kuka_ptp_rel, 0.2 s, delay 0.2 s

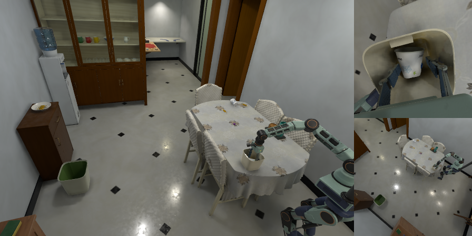R joints -7 68 54 75 -56 64 -15, 515 362 842, 0 1 -100, 99 -14 0, 83. Torso joints 366. Base. Camera -307 1501 2031, 76 -35 -55, -38 -92 6

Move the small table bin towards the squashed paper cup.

PTP_REL {A1 0.55, A2 -3.18, A3 1.39, A4 0.00, A5 2.36, A6 2.71, A7 -0.97}
GRIP(80.2)
